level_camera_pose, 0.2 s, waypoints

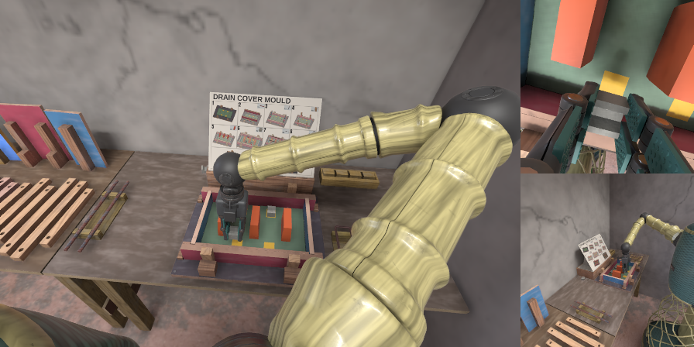R -64 623 435, -1 100 -7, 100 0 -7, 28. Base. Camera 1492, 2 67 75, 100 -3 0
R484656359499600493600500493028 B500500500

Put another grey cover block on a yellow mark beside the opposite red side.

R485661359500600493600500492023
